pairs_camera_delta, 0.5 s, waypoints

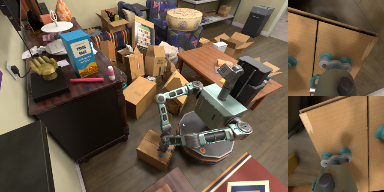R 211 465 1458, 1 70 71, -49 62 -61, 40. L 172 563 1367, -1 71 70, -49 61 -62, 40. Camera 1566, 0 -70 -71

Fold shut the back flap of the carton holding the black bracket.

R: position x=+0 y=-52 z=-53 rotation rx=+0.1 ry=+0.1 rz=-0.1 | L: position x=+0 y=-32 z=-33 rotation rx=+0.0 ry=+0.1 rz=-0.1
